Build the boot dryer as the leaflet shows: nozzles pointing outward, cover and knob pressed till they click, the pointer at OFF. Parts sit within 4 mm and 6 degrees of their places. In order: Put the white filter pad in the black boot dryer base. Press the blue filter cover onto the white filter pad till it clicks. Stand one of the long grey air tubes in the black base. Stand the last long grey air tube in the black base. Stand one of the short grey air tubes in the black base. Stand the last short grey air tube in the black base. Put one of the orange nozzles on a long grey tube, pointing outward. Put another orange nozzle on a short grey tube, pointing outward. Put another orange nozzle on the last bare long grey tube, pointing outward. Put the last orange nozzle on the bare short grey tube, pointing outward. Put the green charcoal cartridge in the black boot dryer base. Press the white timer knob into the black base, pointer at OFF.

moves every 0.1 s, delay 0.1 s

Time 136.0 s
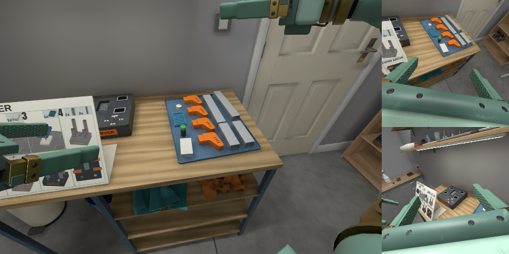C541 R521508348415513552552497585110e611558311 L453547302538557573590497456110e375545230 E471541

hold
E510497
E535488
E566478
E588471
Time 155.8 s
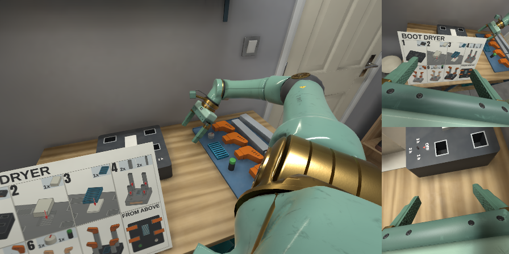C536 R502611397442578478463500593110e569545352 L425548269498557582600497505110e392547168 E442536

R564504505
R562507504500500500500
R556510503
R537517501
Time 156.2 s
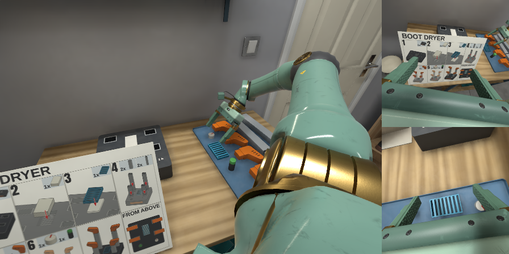C536 R528613399442578478463500593110e570532351 L425548269498557582600497505110e392547168 E442536

R513524498500500499500
R501521497
R499510498
hold
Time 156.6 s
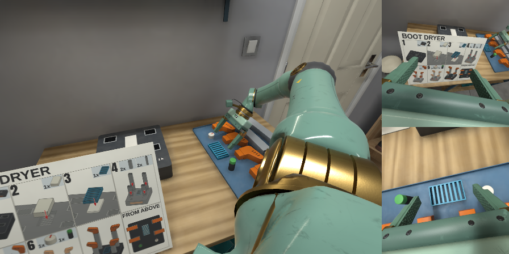C536 R534621399443579477463500593110e571537351 L425548269498557582600497505110e393547168 E442536

hold
R500501499
R497510497
R494519495
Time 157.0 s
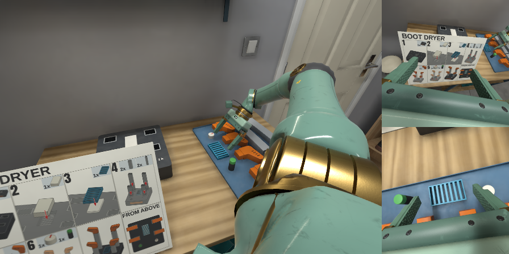C536 R534622399443579478463500593110e571538351 L425548269498557582600497505110e393547168 E442536

R492522496
R493520497
R495516497
R496512498
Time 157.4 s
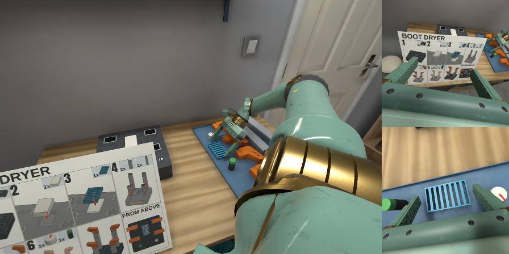C536 R531631397443579477463500593110e571545351 L425548269498557582600497505110e393547168 E442536

R498506499
hold
hold
R500499500
R500499500500500500460
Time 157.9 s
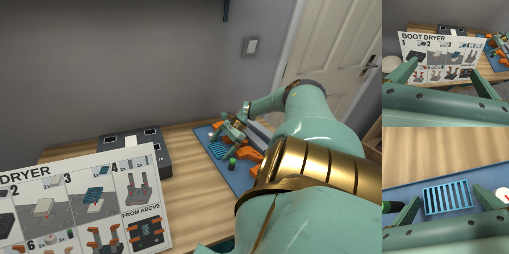C536 R530634397443579478463500593110e570547351 L425548269498557582600497505110e392547168 E442536

R500499500500500500460
R500500500500500500460
R500500500500500500490
R500500500500500500490
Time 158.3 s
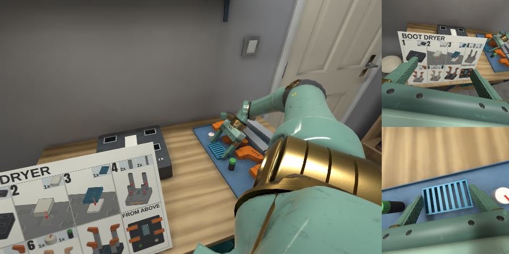C536 R530634397443579478463500593096e570548351 L425548269498557582600497505110e393547168 E442536

R500500500500500500490
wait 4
R500486499
R498471499
R487463499
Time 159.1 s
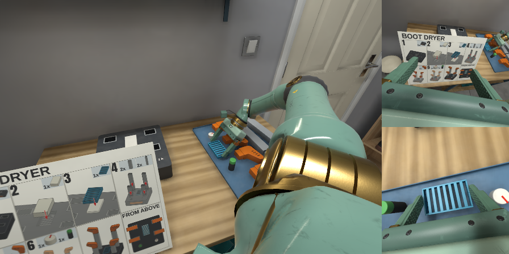C536 R530630397443579478464500593096e571545351 L425548269498557582600497505110e392547168 E442536

R474463498
R460470497
R449478496
R443483497
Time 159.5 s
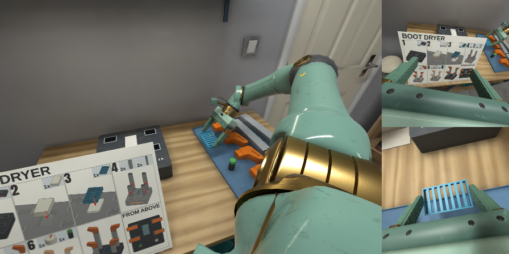C536 R516616396443579478463500593096e570534351 L425548269498557582600497505110e392547168 E442536

R442485496500500501500
R442487496
R443488498500501501500e485556503
R442489499500502500500
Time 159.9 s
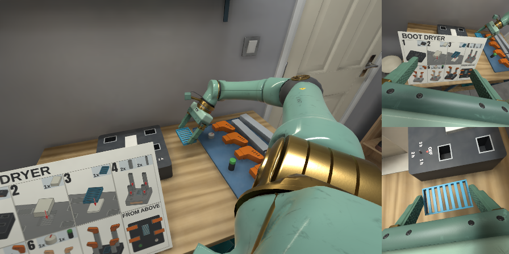C536 R491610394443579477463500593096e569546352 L425548269498557582600497505110e392547168 E442536

R440490498501502500500
R441491497501502500500
R442491497501503500500
R443492498
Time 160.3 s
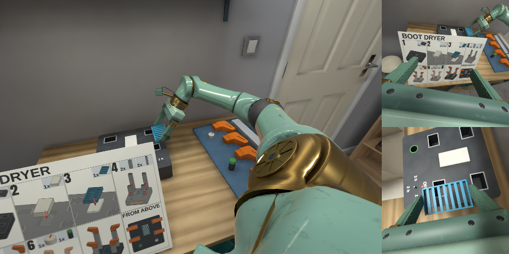C536 R465605393442579478466501594096e553563355 L425548269498557582600497505110e393547168 E442536

R444495498501502500500
R448499497501502500500
R457505497
R476515499501501501500
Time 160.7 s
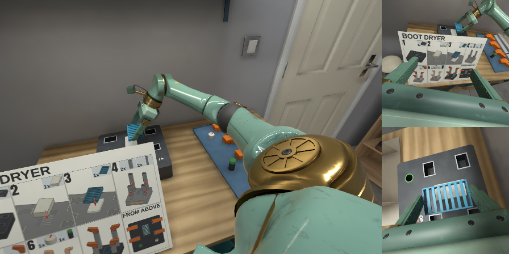C536 R442603392442579480469501595096e532566357 L425548269498557582600497505110e393547168 E442536

R492523500
R501518501
hold
hold
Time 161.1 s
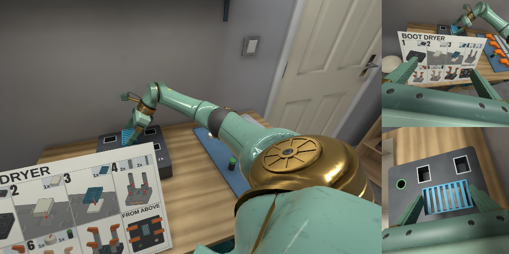C536 R437610392441578481469500595096e525569355 L425548269498557582600497505110e392547168 E442536

hold
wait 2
R501500500
R502500500
hold
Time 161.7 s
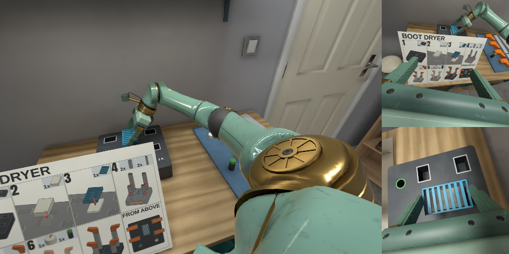C536 R438610392441579481469500595096e525569355 L425548269498557582600497505110e393547168 E442536

hold
hold
R499500499
R499501499
R499503499
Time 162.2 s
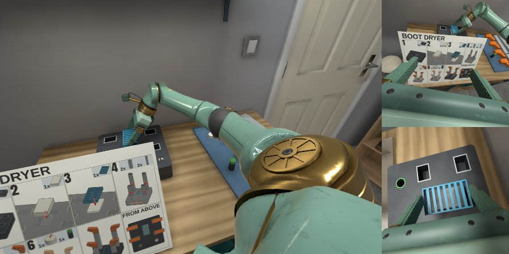C536 R438610392441579481469500595096e525569355 L425548269498557582600497505110e393547168 E442536

R500504500500500499500
R500505500
R500505500500500500500
R501505500
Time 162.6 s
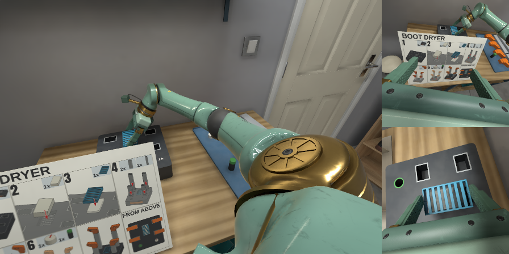C536 R437612392442579481469500595096e524570355 L425548269498557582600497505110e393547168 E442536

R501505500
R500505500
R500505499
R500505499
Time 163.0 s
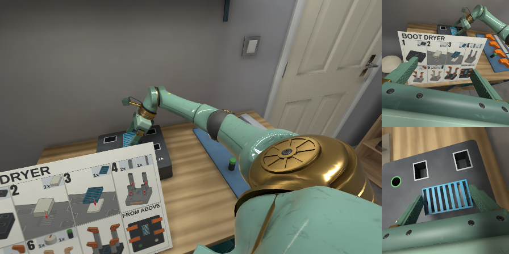C536 R437615392441579481469500595096e524571354 L425548269498557582600497505110e393547168 E442536

R500504499
R501505500
R501505500
R500507500
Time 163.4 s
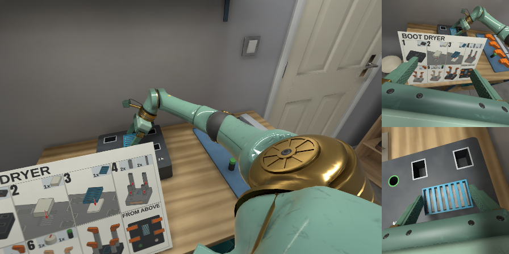C536 R437617392441579481469500595096e524572354 L425548269498557582600497505110e393547168 E442536

R500509500
R500512500
R500501501
R500501501500500499500
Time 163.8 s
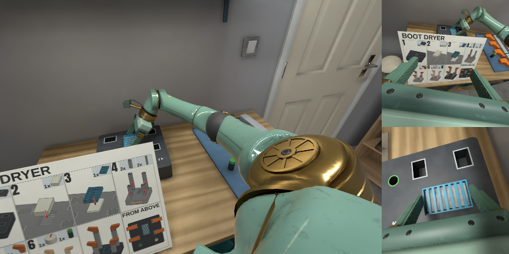C536 R437617393441578481469500595096e523572354 L425548269498557582600497505110e392547169 E442536

hold
hold
hold
hold
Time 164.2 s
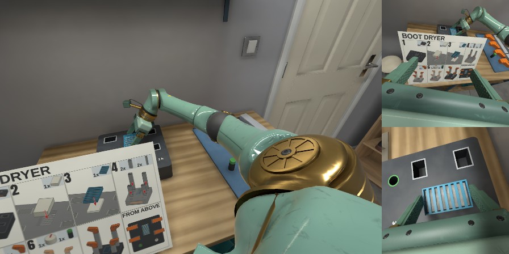C536 R437617392441578481469500595096e523572354 L425548269498557582600497505110e392547168 E442536

Re501493503
Re502488505
Re502487505
Re502488505
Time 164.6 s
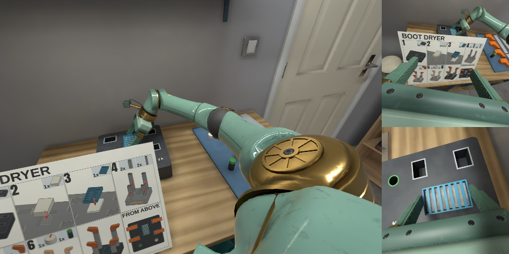C536 R437617392441578481469500595096e524569355 L425548269498557582600497505110e392547169 E442536

Re501488504
hold
hold
hold
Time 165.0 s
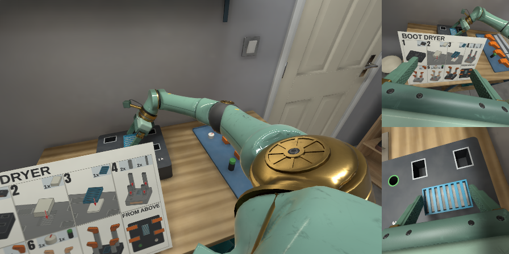C536 R437617392441578481469500595096e525565357 L425548269498557582600497505110e392547168 E442536

hold
R500500500
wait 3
R500500500500500500514
hold
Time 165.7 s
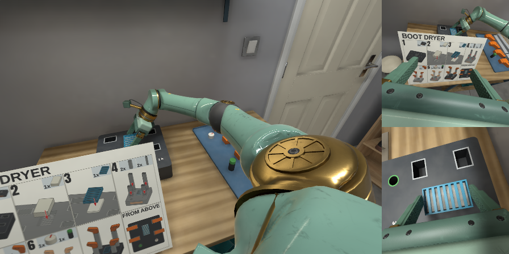C536 R437617392441578481469500595096e525565357 L425548269498557582600497505110e393547168 E442536

R500500501
hold
R502495500
R507482501
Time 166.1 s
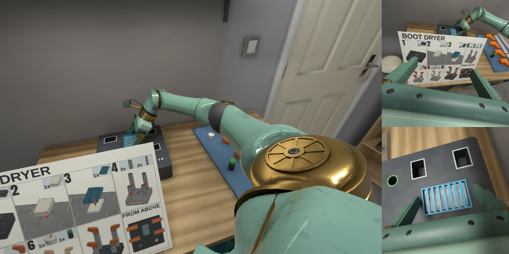C536 R437617393441578481469500595110e525565357 L425548269498557582600497505110e393547168 E442536

R517473503504498501500
R533474503512494502500
R547481502519489503460
R553487502525486504500
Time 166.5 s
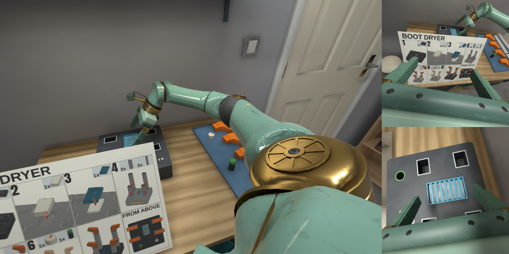C536 R445608394441579486466492594110e536560358 L425548269498557582600497505110e393547168 E442536

R553492502529484502500
R551494502530482499500
R550495501531481496500
R549496501531481493500
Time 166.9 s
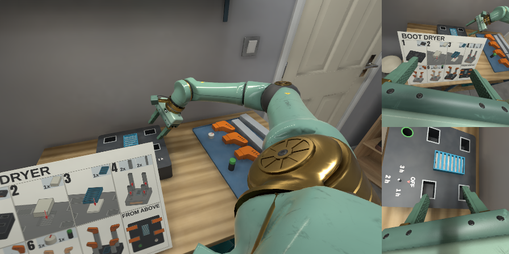C536 R467604395440580505447455572070e562549355 L425548269498557582600497505110e392547168 E442536

R548496502530482490500
R548497503529481487500
R548498503527481484500
R549498504525481482500
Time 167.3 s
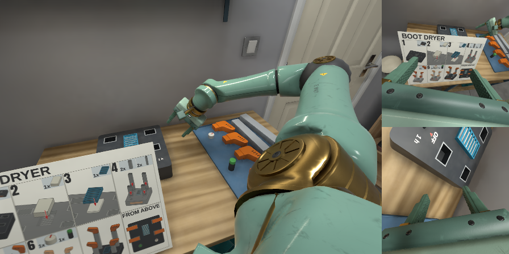C536 R489603395447580527424441527070e576532347 L425548269498557582600497505110e392547168 E442536

R551499506523482480500
R552500507521482478500e511475483
R553500508518483477500
R556500510515484477500
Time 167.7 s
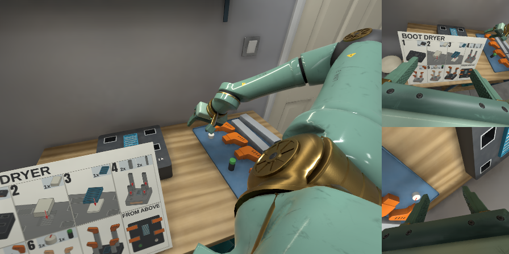C536 R510602398461581544408464485070e583519340 L425548269498557582600497505110e393547168 E442536

R558502512511486480500
R560503515507490485500
R559504517504495491500
R558505518
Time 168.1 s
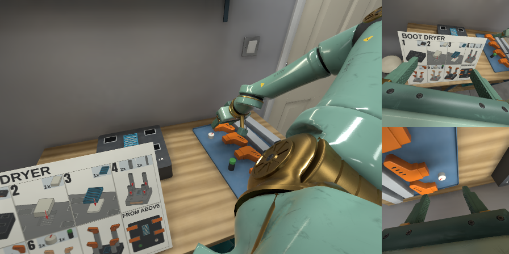C536 R535603403475582552408496461070e583509334 L425548269498557582600497505110e393547168 E442536

R555505520e462480518
R555505524e460493525
R555507525500500500500e478512522
R559509526e494526519
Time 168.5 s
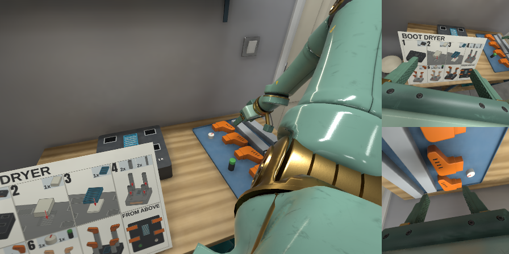C536 R560606412477582552408500460070e571503340 L425548269498557582600497505110e393547168 E442536

R559511525501500500500e504535516
R552514524
R543517523
R526522518
